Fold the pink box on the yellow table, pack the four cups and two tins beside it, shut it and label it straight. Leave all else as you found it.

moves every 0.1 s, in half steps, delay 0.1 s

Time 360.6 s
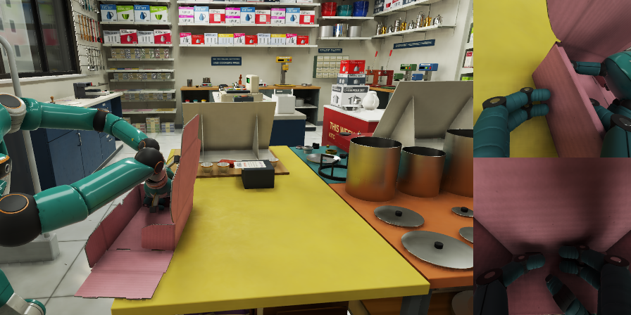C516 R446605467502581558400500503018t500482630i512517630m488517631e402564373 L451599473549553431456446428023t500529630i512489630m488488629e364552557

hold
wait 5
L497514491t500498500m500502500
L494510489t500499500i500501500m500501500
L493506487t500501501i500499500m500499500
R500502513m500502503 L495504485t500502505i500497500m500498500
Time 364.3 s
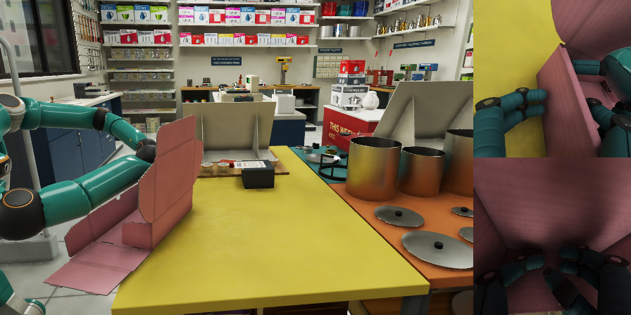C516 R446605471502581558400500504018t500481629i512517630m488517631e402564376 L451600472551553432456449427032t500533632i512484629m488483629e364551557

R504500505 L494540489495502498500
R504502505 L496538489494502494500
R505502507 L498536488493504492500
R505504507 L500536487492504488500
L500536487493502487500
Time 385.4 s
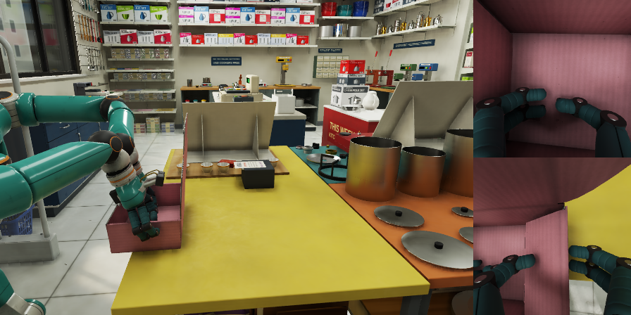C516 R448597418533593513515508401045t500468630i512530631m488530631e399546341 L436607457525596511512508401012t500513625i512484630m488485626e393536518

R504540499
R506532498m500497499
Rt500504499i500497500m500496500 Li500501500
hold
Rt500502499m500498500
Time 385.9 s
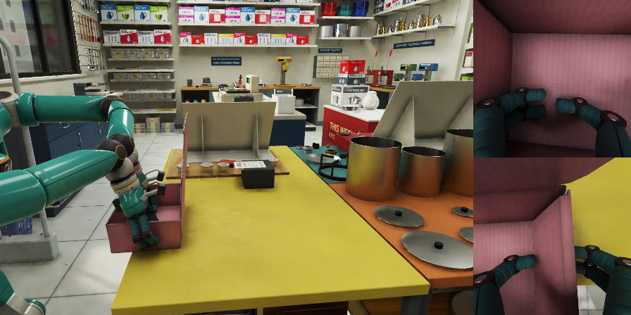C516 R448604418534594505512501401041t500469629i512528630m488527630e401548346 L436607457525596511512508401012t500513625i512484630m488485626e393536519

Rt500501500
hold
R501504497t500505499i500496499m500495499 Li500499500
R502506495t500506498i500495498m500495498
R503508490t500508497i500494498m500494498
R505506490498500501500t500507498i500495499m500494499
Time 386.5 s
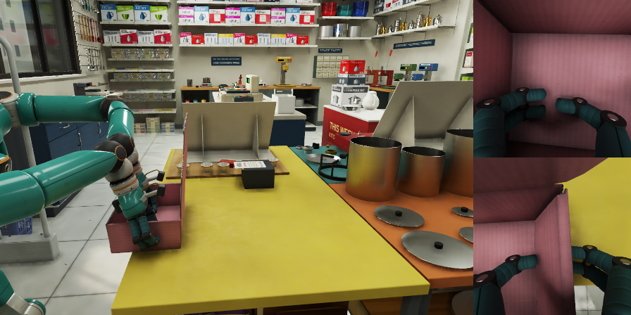C516 R448604417534594505512501401035t500472629i512524629m488524629e400548345 L436607457525596511512508401012t500513625i512484630m488485626e393536519

R504506488t500506498i500495499
R504506488t500506499i500495500m500495500 Li500501500
R504506488t500507498i500495500m500495499
R503508486t500508498i500495500m500495499
R503508486t500510497i500495499m500494499
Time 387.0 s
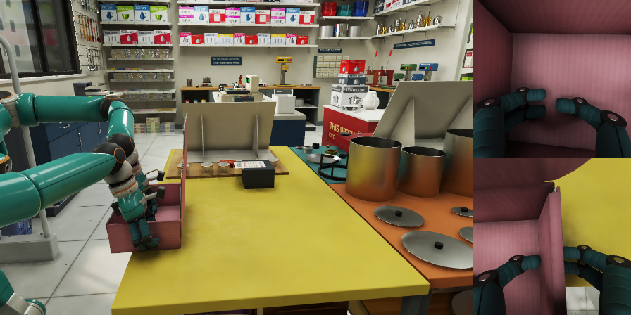C516 R449605415534594505512501401024t500476628i512518629m488518629e400548344 L436607457525596511512508401012t500513625i512484630m488485626e393536518

Rt500511496i500495499
R504510488t500512495i500495498m500495498 Li500499500
hold
Rt500513494m500495497
Ri500494497m500494497
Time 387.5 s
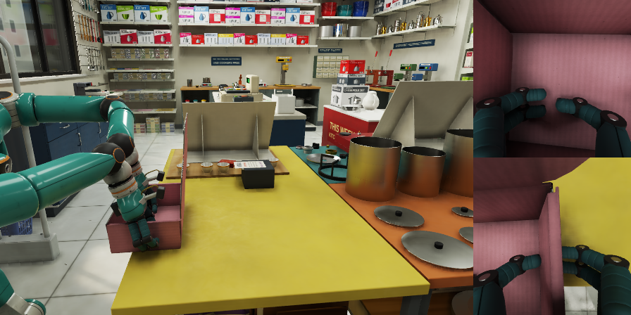C516 R448605415534594505512501401022t500477629i512516629m488516629e399548343 L436607457525596511512508401012t500513625i512484630m488485626e393536518

R504510488496500499500
Rt500514493 Li500501500
Ri500493497m500493497 Lt500503504
hold
Rt500515493
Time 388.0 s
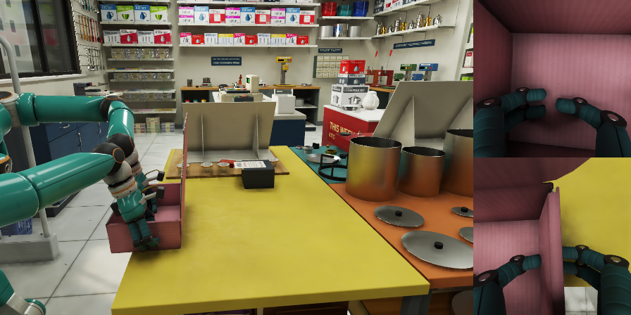C516 R449605415534594505513501401021t500477629i512516629m488516629e399548343 L436607457525596511512508401012t500513625i512484630m488485626e393536518

Rt500515492i500493496
Rt500516492i500492496m500492496 Lt500504504i500499500
hold
hold
Rt500516492i500490496m500490496
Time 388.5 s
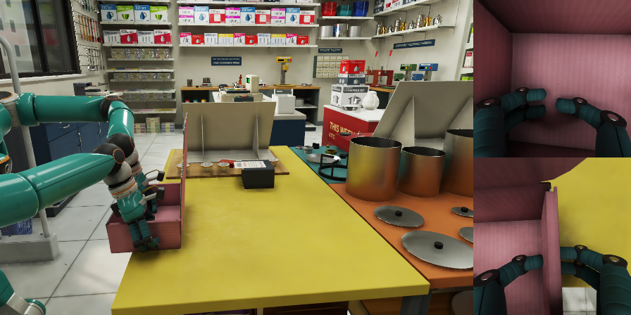C516 R449605414534594505512500401015t500481627i512513628m488513628e399548343 L436607457525596511512508401012t500513625i512484630m488485626e393536518

Rt500515493m500491497
Ri500491497 Lt500503504i500501500
Rt500510496i500492497m500492498
Ri500491497m500491498
Rt500511495i500490496m500490497
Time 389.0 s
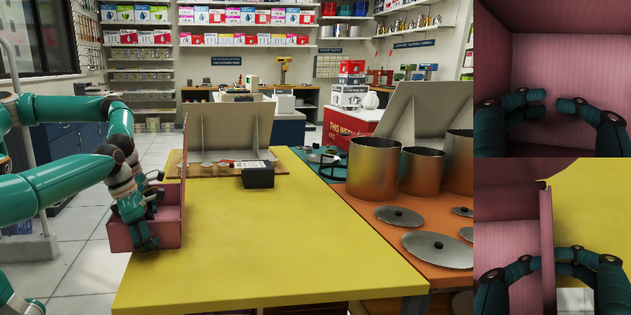C516 R449605413534594504512499401005t500488626i512510628m488510628e399548343 L436607457525596511512508401012t500513625i512484630m488485626e393536518

Rt500512494i500489495m500490496
Rt500513494m500489495 Lt500504504i500499500
hold
R503502501
hold
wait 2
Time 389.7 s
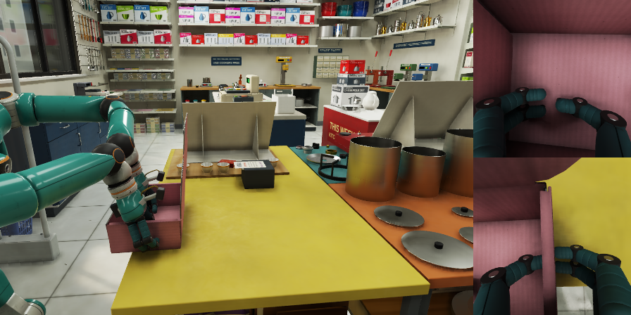C516 R449605413534594503512499401004t500488628i512509629m488509630e399548343 L436607457525596511512508401012t500513625i512484630m488485626e393536518

hold
R502502499
Ri500488493
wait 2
Rt500508496i500493496m500493496 Li500501500
Rt500501499i500499499m500499499 Lt500503504
Rt500499500i500501500m500501500
Rt500497500i500503500m500503500
Rt500497500i500504500m500504500
Rt500496500i500505500m500506500 Lt500504504
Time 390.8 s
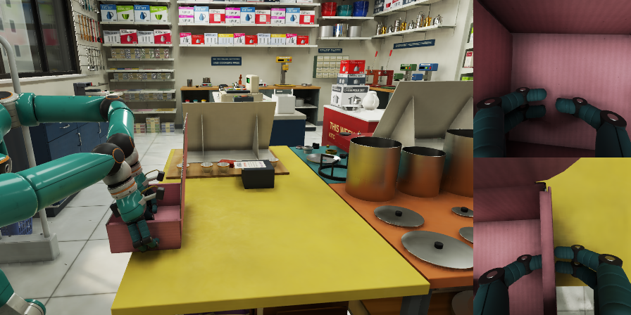C516 R449605413534594504512499401009t500485629i512511629m488511630e399548343 L436607457525596511512508401012t500513625i512485630m488484626e393536518

Rt500496501i500505501 Li500499500
R503502501t500498501
Rm500502501
hold
R503500503502500499500
R505498507509498495500 Li500501500
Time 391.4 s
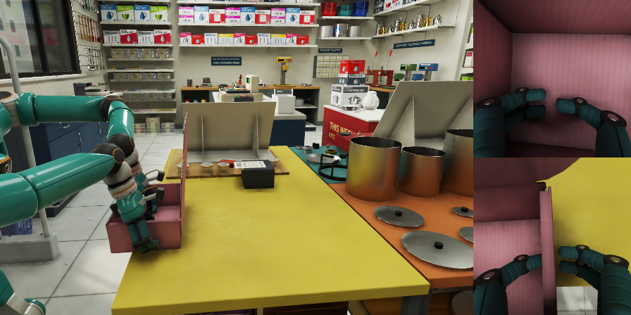C516 R449605413534594504512499401018t500482630i512516630m488517631e399548343 L436607457525596511512508401012t500513625i512484630m488485626e393536518

R507496508516496490500 Lt500503504
R508494504519492489500
R509494501521490488500
R506494500524490489500
R506494500526488489500 Lt500504504i500499500
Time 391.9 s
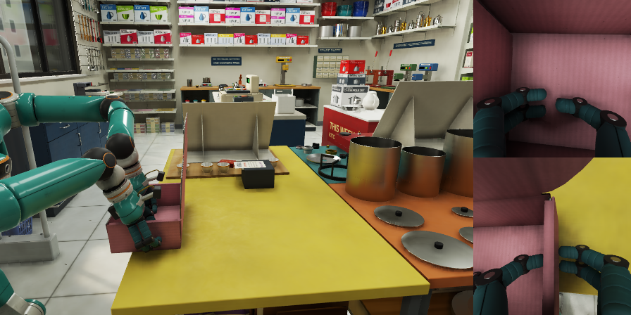C516 R450603415541589519518512402018t500482630i512517630m488517631e395549336 L436607457525596511512508401012t500513625i512485630m488484626e393536518

R508494497528486488500
R506492498530484489500
R506492498530482489500
R505494496530480489500
R505494496530478489500 Li500501500
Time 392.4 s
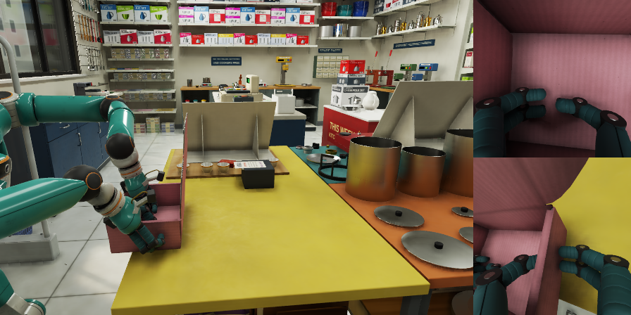C516 R451600415545576547533534412018t500482630i512517630m488517631e386552324 L436607457525596511512508401012t500513625i512484630m488485626e393536519

R505494496530478489500 Lt500503504
R507494495530476489500
R509496495526480491500
R507498495515490495500
R506500498506496498500 Lt500504504i500499500
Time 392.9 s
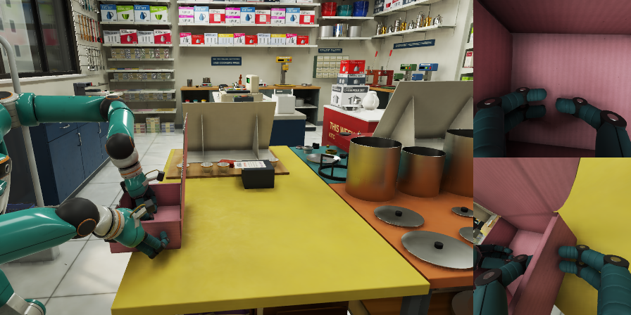C516 R452598415539555574554552433019t500480631i512517630m488517631e379555318 L436607457525596510512508401012t500513625i512485630m488485626e393536519

R504500499t500503498
hold
R501502497i500495500m500495500
R501506497
R502508499m500499500 Lt500503504i500501500
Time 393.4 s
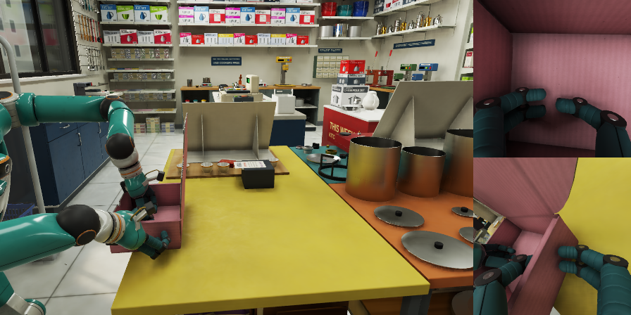C516 R452598415539552576555553436019t500479631i512515631m488516631e378556318 L436607457525596511512508401012t500513625i512484630m488485626e393536518

R502512499t500506497i500499499m500499499
R500516500t500511495i500497498m500496498
R500522500t500514492i500494497m500493496
R500524500t500514492
R500528500 Lt500504504i500499500
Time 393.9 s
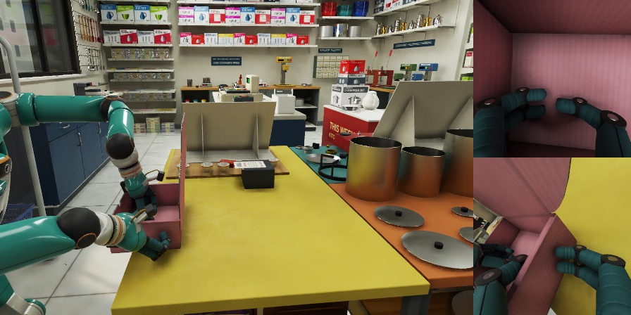C516 R452599415539552576556553436016t500480631i512512628m488513629e378557318 L436607457525596511512508401012t500513625i512485630m488485626e393536518

R498530501i500496500m500495499
R497532499i500498501
R497536499i500499502m500498502
R496538499i500498500m500497500
R496538499 Lt500503504i500501500
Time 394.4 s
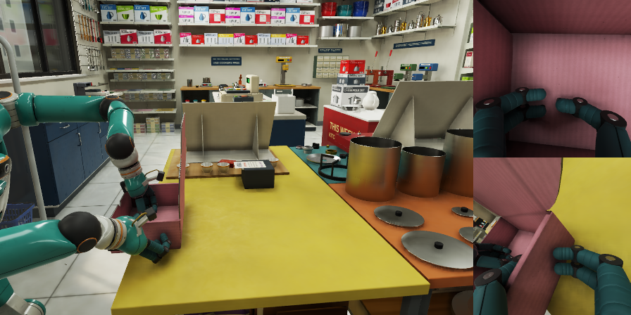C516 R453601415540551576555553436013t500480631i512509626m488510626e378559319 L436607457525596511512508401012t500513625i512484630m488485626e393536518

R496540501
R496540499
R496542499
hold
R496542499 Lt500504504i500499500
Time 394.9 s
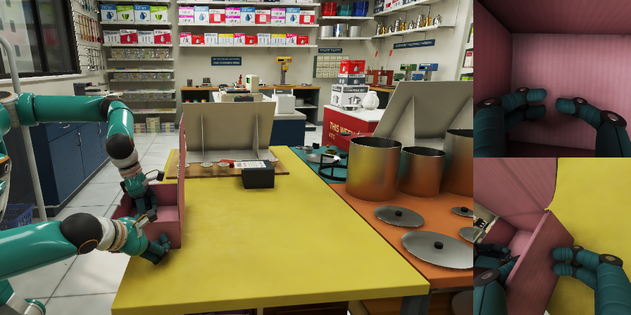C516 R453602415539552576555553436013t500479631i512509625m488509625e378559319 L436607457525596511512508401012t500513625i512485630m488485626e393536518

R496544499
hold
hold
hold
R496544499 Lt500503504i500501500
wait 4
Li500499500
R496546499 Lt500504504
hold
hold
Rt500510495 L496492501503498501500
R494542500t500502499i500500501m500499500 L496460501t500505504i500499500
R490522501497498499500t500499500i500501500m500501500 L504432501t500504502i500498500m500497502
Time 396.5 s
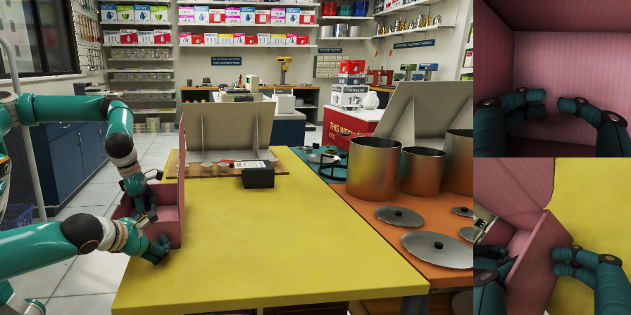C516 R453602415539552576554554436013t500478630i512508625m488508625e378559319 L435605457524596512513509401015t500516628i512484630m488484629e393535518

R486500503495498498500t500499500i500503500m500503500 L503424503500498500500t500503501i500497500
R483482506492500496500t500498500i500504500m500504500 L504430511498498501500i500498500
R484468508489506498500t500496500i500505501m500505501 L503442520
R486476507478514504500i500504500e512476504 L503460533496500501500
R490496508469522509500t500499500i500503500e519496519 L504480541494500500500
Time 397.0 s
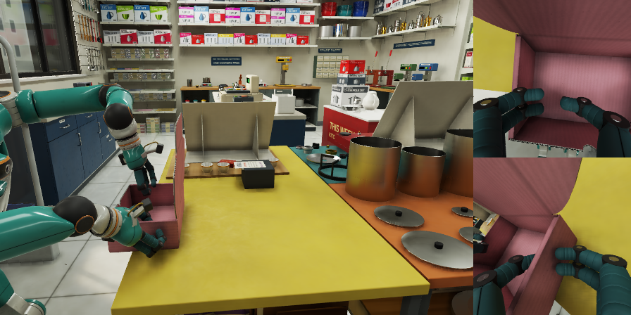C516 R450597415540559570551549429022t500474631i512513626m488513625e379553318 L436586460525596511514508401021t500520630i512481630m488482630e392525522

R496504506462528513500m500501500 L507496549494502500500
R496502506457530515500 L508508552494502500500
R491506503454530519500i500502501m500502501 L507526550494502500500
R485506499452526521500t500502499i500503502m500504502 L505540538496502499500
R481514494454520527500i500503503m500504503 L501552521
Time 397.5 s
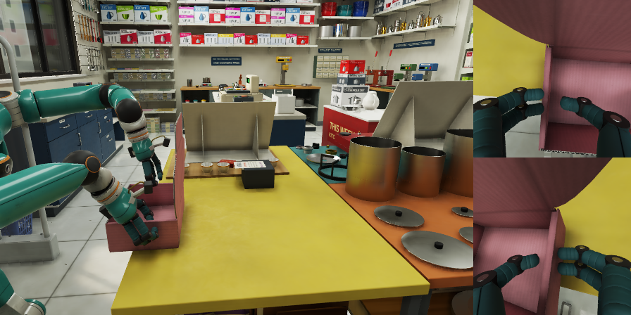C516 R448598416544585530525521405024t500474631i512515626m488515626e390550328 L438587473525597505513502401021t500520630i512481630m488482630e386525534

R477520489459516534500t500503499i500504503m500504503 L501560508
R480520490470510530500i500503503m500503503 L501550502
R488510496486504515500t500502500i500503502m500503502 L500526500
hold
R499502498t500501500
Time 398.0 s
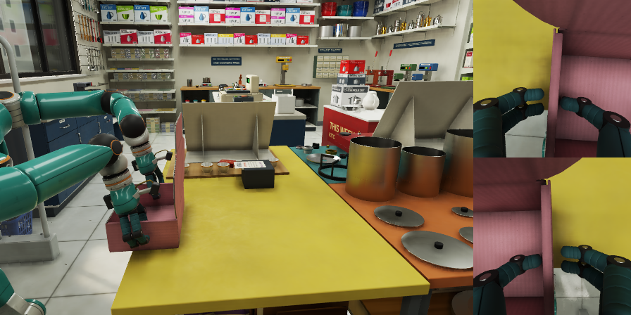C516 R443601413526596503513499401026t500477630i512520630m488520630e399546342 L438598475525597504512501401021t500520630i512481630m488482630e385531537

hold
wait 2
R500504500 L500504500
hold
R500504500
hold
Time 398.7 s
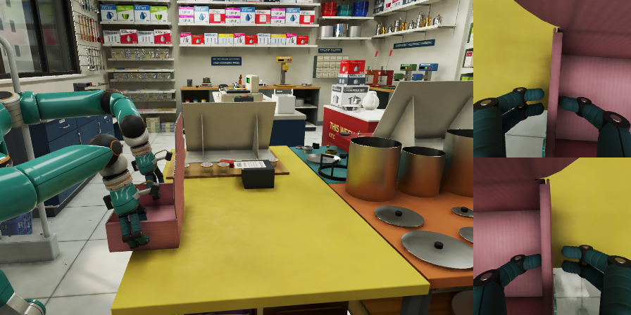C516 R443601413526596503513499401026t500478630i512521630m488521630e399546342 L438598475525597504512501401021t500520630i512481630m488482630e385531537

hold
Rt500504500i500497500m500497500 Lt500496500i500503500m500503501
Rt500506500i500495500m500495500 Lt500494500i500505500m500504501
Rt500505500 Lm500505500
Rt500504500i500495500m500495500 Lt500496500i500505500m500505500
Rt500498500i500495500m500495500 Lt500497500i500505500m500505500
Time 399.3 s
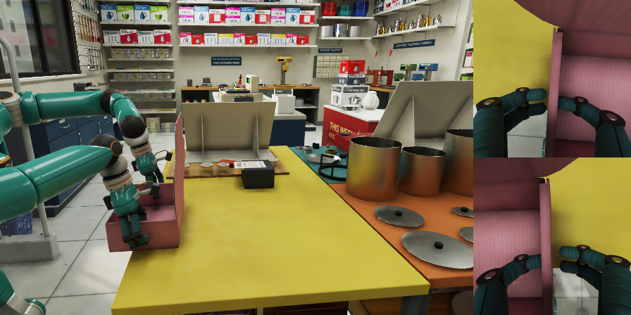C516 R443601413526596503513499401018t500482630i512517630m488517630e399547342 L438598475525597504512501401013t500515630i512485631m488485631e385531537

Ri500495500m500495500 Lt500502500i500505500m500505500
Ri500495500m500495500 Li500505500m500505500
Ri500495500m500495500 Lt500500499i500501499m500501499
Ri500495500m500495500 Lt500494497i500502498m500502498
Ri500495500m500495500 Lt500491495i500503497m500504497
